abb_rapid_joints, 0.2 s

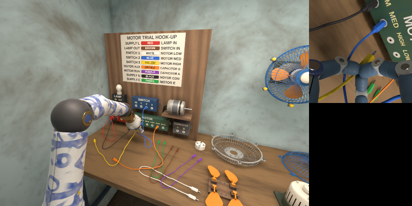R joints -10 12 0 103 -11 25 76, 633 77 95, 65 3 -76, 42 -85 33, 1, tips 0 -9 133, 5 3 130, -9 7 133. Torso joints 326. Base. Camera -66 -306 547, 88 35 -33, 37 -93 2
MoveAbsJ [-9.5,12.1,0.3,102.5,-11.5,25.3,75.8], vmax, fine, tool0;
g_MoveTo 1.3;
Set_thumb [0.0,-9.1,133.1];
Set_index [4.6,3.3,130.4];
Set_middle [-8.9,6.7,133.1];
Set_torso [326.0];
Set_base [0.0,0.0,0.0];

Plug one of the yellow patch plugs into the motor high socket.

MoveAbsJ [-10.5,16.6,-2.2,99.4,-14.1,23.3,79.3], vmax, fine, tool0;
g_MoveTo 0.0;
Set_thumb [0.0,-2.4,128.0];
Set_index [-0.4,-0.7,126.4];
Set_middle [0.1,-0.3,126.1];
